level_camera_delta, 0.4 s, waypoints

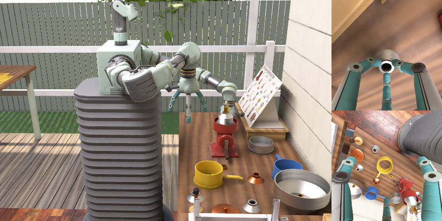R 84 511 1294, 0 100 0, 4 0 100, 142, tips 0 -82 147, 71 41 147, -71 41 147. L 349 833 1829, 0 100 0, -15 0 -99, 29, tips 0 22 146, 20 -11 146, -20 -11 146. Base. Camera 861, 0 36 93, 100 1 0

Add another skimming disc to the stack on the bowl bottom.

R500500500 L500481500500500500485t500486494i482510491m518510491 B500500500
